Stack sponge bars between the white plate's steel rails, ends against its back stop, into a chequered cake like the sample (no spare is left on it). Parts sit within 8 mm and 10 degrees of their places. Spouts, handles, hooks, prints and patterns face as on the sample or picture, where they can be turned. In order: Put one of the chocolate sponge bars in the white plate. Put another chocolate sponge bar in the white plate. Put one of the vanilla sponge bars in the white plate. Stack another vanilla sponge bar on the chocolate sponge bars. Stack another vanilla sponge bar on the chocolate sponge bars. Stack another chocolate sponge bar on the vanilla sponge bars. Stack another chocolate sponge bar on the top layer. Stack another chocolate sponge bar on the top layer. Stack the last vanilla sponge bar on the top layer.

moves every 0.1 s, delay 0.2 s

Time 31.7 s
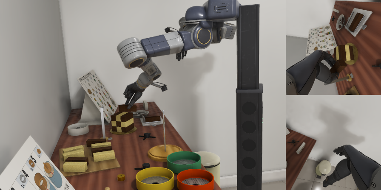C511 R555542736487599499506502600096t515488623i521606624m504606625r487607622l472604602e633505733 L478588630443581489520500402023t515474624i524436625m507436625r490459560l479460554e489518540

L526495545501501498500e495513554
L526497544501501498500e499511553
L526501544501501498500e503511552
L526504545501502498500e508512550
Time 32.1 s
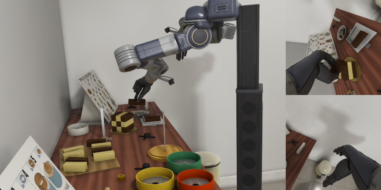C511 R555542736487599499506502600096t515488623i521606624m504606625r487607622l472604602e633505733 L491586654445583489519500402022t515474624i524436625m507436625r490459560l479460554e484526570

L524509545501502498500e511512547
L522515543501502498500e514512543
L518523540501502497500e516513536
L514530536501503497500e518515530
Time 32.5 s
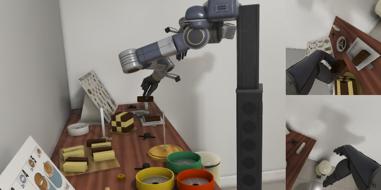C511 R555543736487599499506502600096t515488623i521606624m504606625r487607622l472604602e633505733 L502589674448585491517499401022t515474624i524436625m507436625r490459560l479460554e489531592

L508532529502502498500e516515522
L502530520502502498500
L499523512
L499516507
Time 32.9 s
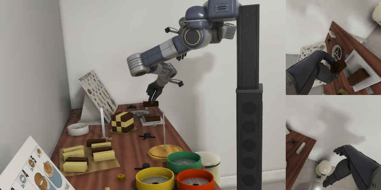C511 R555543736487599499506502600096t515488623i521606624m504606625r487607622l472604602e633505733 L507603690451587493514499401022t515474624i524436625m507436625r490459560l479460554e496537603

L500509503
hold
hold
hold
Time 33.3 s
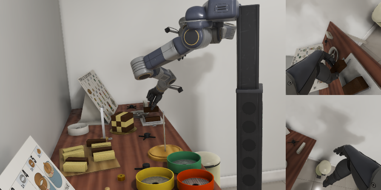C511 R555542736487599499506502600096t515488623i521606624m504606625r487607622l472604602e633505733 L507609693452587494513500401022t515474624i524436625m507436625r490459560l479460554e498540604

hold
hold
L500499498
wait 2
L500500499
L501506498500499499500
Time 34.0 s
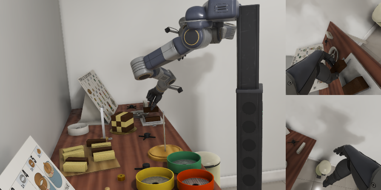C511 R555542736487599499506502600096t515488623i521606624m504606625r487607622l472604602e633505733 L507609693452587494513500401022t515474624i524436625m507436625r490459560l479460554e497540604

L501512498500498499500
L501514498
L501514498e504504502
L500513499501500500500
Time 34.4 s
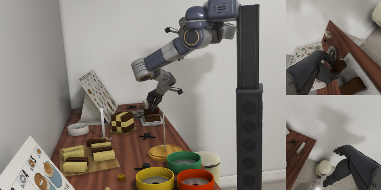C511 R555542736487599499506502600096t515488623i521606624m504606625r487607622l472604602e633505733 L507613692453588493515500401022t515474624i524436625m507436625r490459560l479460554e498541604

L499511500
L499508499
L499505499
hold
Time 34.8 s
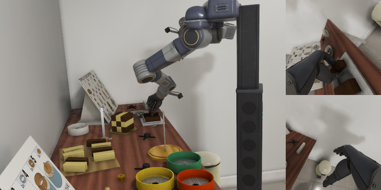C511 R555542736487599499506502600096t515488623i521606624m504606625r487607622l472604602e633505733 L506618692453588493515501401022t515474624i524436625m507436625r490459560l479460554e500544604

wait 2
L500500499t500497500i500501500m500501500
Lt500499500i500501500m500501500
Lt500502500i500498500m500498500
L501498499t500503500i500497500m500497500
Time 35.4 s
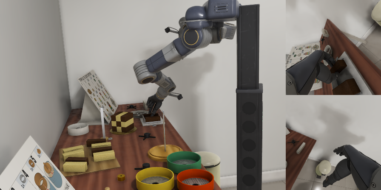C511 R555542736487599499506502600096t515488623i521606624m504606625r487607622l472604602e633505733 L506619692453588494515501401023t515474624i524436625m507436625r490459560l479460554e501544604

L500492498t500504500i500496500m500496500
L500484497t500507500i500491500m500491500r500500502l500500501
L498477492t500505500l500501503
L494474485r500500503l500501504e485486487
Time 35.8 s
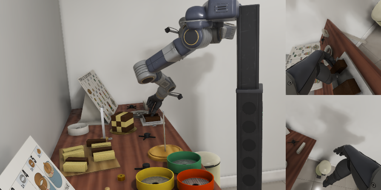C511 R555542736487599499506502600096t515488623i521606624m504606625r487607622l472604602e633505733 L506617692453588493515501401030t515477625i524432626m507432625r490459560l479460554e499543603

L490472473i500498500l501501504e481484478
L488472462499499501500t500499500i500501500m500501500r500500502l501500502e480486468
L486475456r500500502l500500502e482487464
L486478454498500502500i500501500l500500501e483486460
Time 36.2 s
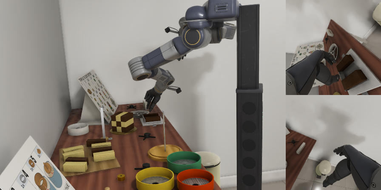C511 R555542736487599499506502600096t515488623i521606624m504606625r487607622l472604602e633505733 L503606684453588494515501401041t515481624i524426626m507425625r490459563l479461558e492537593

L485482453498500503500t500499500e487487458
L484485452498499503500r500501501e490486457
L483487452498498503500e493484456
L482489452498498503500e497484455
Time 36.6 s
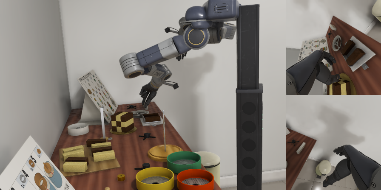C511 R555542736487599499506502600096t515488623i521606624m504606625r487607622l472604602e633505733 L496597663450586492516500401039t515480625i524427626m507426625r490459565l479461560e485531574

L481491452498498503500e500483455
L480493453498497504500e503483455
L478495454498497504500e507482458
L476497454498496504500e510482458
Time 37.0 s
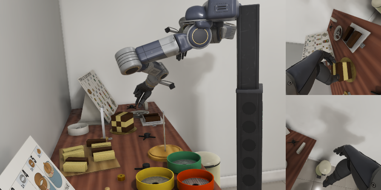C511 R555543736487599499506502600096t515488623i521606624m504606625r487607622l472604602e633505733 L488592642446583488518498402038t515480625i524427626m507426625r490460566l479461560e486524553

L475500455498495504500e513485460
L474501456497495504500e515486464
L472503457497495505500e516488468
L470505459498494505500e516490472
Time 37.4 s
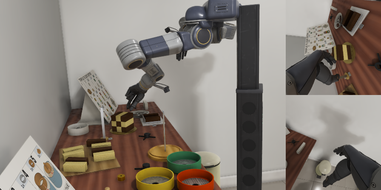C511 R555542736487599499506502600096t515488623i521606624m504606625r487607622l472604602e633505733 L476591622442579482525496403038t515480625i524427626m507426625r490460566l479461560e492517535

L468507461498494505500e515493477
L467509462497493505500e513496481
L465511464497493505500e510500488
L464512467497493504500e508503491
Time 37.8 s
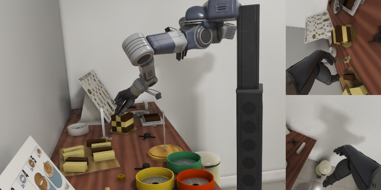C511 R555542736487599499506502600096t515488623i521606624m504606625r487607622l472604602e633505733 L464593606438575475532495406038t515480625i524427626m507426625r490460566l479461560e497514526

L463515469497492504500e505508495
L462516471497492504500e502510499
L461518474497492504500e499514504
L462518477498493504500e497514507
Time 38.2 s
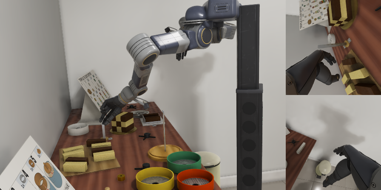C511 R555542736487599499506502600096t515488623i521606624m504606625r487607622l472604602e633505733 L448599590437569464543493410038t515480625i524427626m507426625r490460566l479461560e501515521

L467517482499495503500
L474515488499497502500
L482510493499498501500
L489506495e500509503
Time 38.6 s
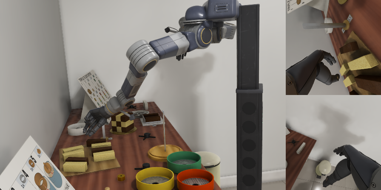C511 R555542736487599499506502600096t515488623i521606624m504606625r487607622l472604602e633505733 L430608579438564455553492416038t515480625i524427626m507426625r490460566l479461560e500522525

L495503497e502507500
Le501504500
L501499500
hold
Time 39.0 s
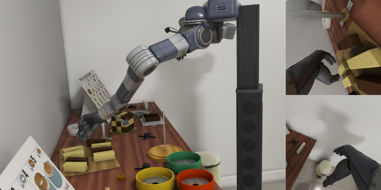C511 R555542736487599499506502600096t515488623i521606624m504606625r487607622l472604602e633505733 L425610577438564454555492417038t515480625i524427626m507426625r490460566l479461560e500525525

hold
hold
L500499500
L500499501
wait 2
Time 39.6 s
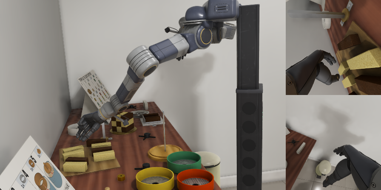C511 R555542736487599499506502600096t515488623i521606624m504606625r487607622l472604602e633505733 L425610577438564454554492417038t515480625i524427626m507426625r490460566l479461560e500525525

hold
L498503497
L495508495
L495513496
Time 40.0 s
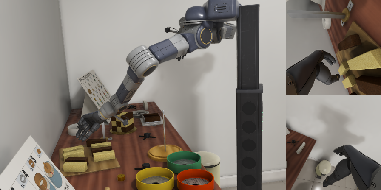C511 R555542736487599499506502600096t515488623i521606624m504606625r487607622l472604602e633505733 L424611577438564454555492417038t515480625i524427626m507426625r490460566l479461560e500525526

L497517498
L499516499
L501513499t500496500i500505500m500504500
L501509499t500495500m500505500
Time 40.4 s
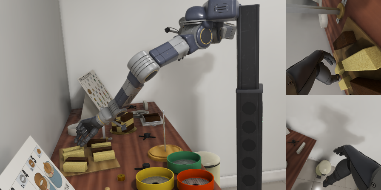C511 R555542736487599499506502600096t515488623i521606624m504606625r487607622l472604602e633505733 L423617576439564454555492417038t515480625i524427626m507426625r490460566l479461560e500530527

L501505499t500495500i500506500m500505500
L501502500t500495500i500506500m500505500
Lt500495500i500506500m500505500
Lt500500499i500500499m500505500
